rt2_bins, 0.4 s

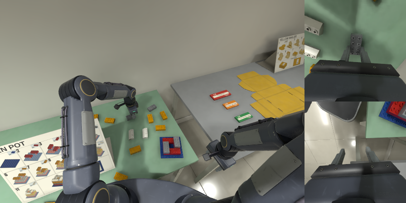R 290 -263 91, 0 0 -100, 86 50 0, 66. L 571 199 25, 0 0 -100, 84 54 0, 30. Base. Camera 52 8 759, 67 7 -74, 10 -99 0

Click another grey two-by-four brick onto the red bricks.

0 128 128 128 128 128 128 101 106 91 161 128 128 111 255 128 128 128
